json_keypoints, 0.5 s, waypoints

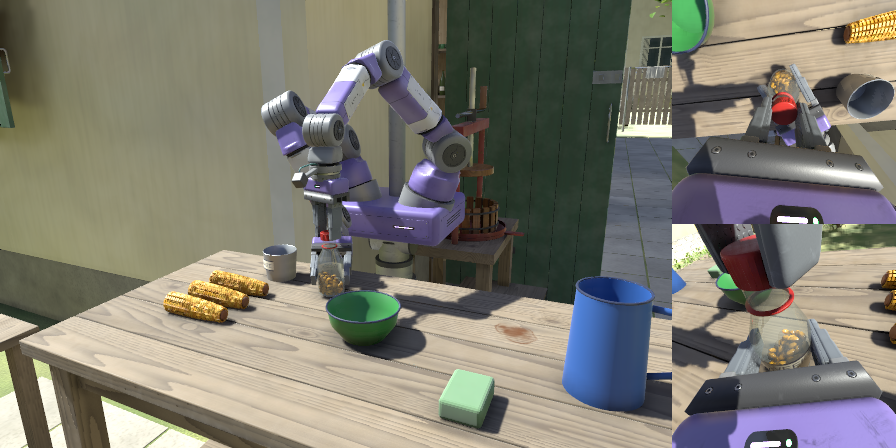R 513 56 844, 85 40 -34, 43 -90 0, 63. L 500 47 943, 1 0 -100, -30 -96 -1, 35. Camera 1402 572 1252, -84 -47 -27, -48 88 -4
{"right": {"points": [410.6, 7.8, 884.2, 494.9, 93.7, 843.6, 530.5, 18.6, 843.8]}, "left": {"points": [498.5, 47.0, 1063.1, 491.6, 21.2, 943.0, 507.8, 73.4, 943.3]}}

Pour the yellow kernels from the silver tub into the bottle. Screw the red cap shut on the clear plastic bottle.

{"right": {"points": [410.9, 7.8, 884.5, 495.9, 92.0, 843.6, 529.9, 20.2, 843.8]}, "left": {"points": [497.2, 50.5, 1059.2, 490.7, 27.9, 939.2, 504.6, 72.7, 939.2]}}
